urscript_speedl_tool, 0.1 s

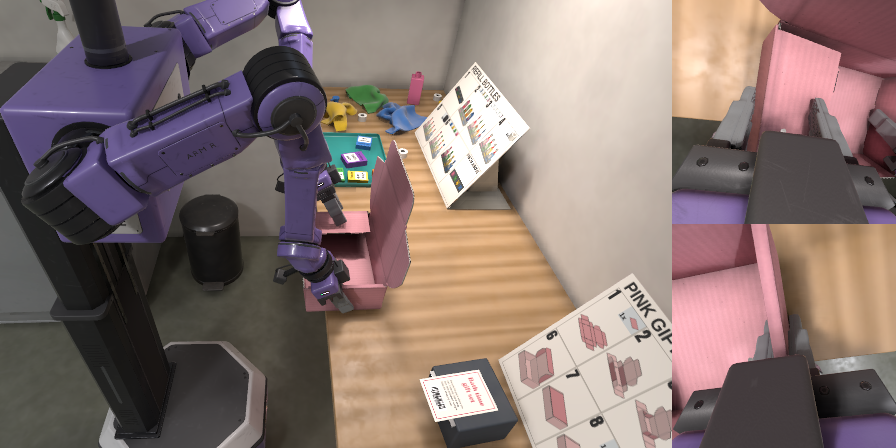R 74 760 603, 48 87 5, 10 0 -100, 13. L 54 696 827, 49 86 -16, 10 -24 -97, 60. Base. Camera 1632, 5 66 75, 100 -7 0

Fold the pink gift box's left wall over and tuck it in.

speedl(in_tool([0.000, 0.000, 0.000, 0.00, 0.00, 0.00]), a=5) # right
rq_move(244) # right
speedl(in_tool([-0.018, -0.004, 0.030, 0.02, 0.00, -0.02]), a=5) # left
rq_move(92) # left
set_base([0.000, 0.000, 0.00])
